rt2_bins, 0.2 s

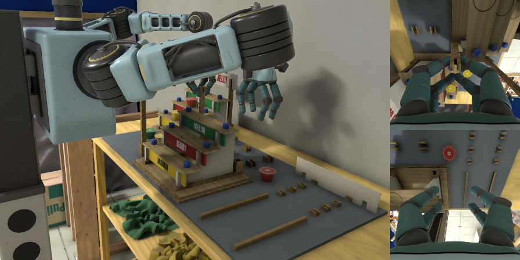R 464 -211 240, 0 1 -100, -1 -100 -1, 55, tips 19 -36 131, 19 35 131, -19 35 131, -19 -35 131. L 483 92 234, 2 -2 -100, -100 1 -2, 9, tips 18 13 130, 19 -12 130, -19 -5 130, -19 6 130. Base. Camera -164 -862 477, 53 79 -31, 84 -55 3

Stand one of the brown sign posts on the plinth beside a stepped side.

0 128 128 128 128 128 128 128 128 128 128 128 128 128 128 128 128 128 128 128 128 128 124 128 128 128 255 128 128 128 128 128 128 128 128 128 128 128 128 128 128 128
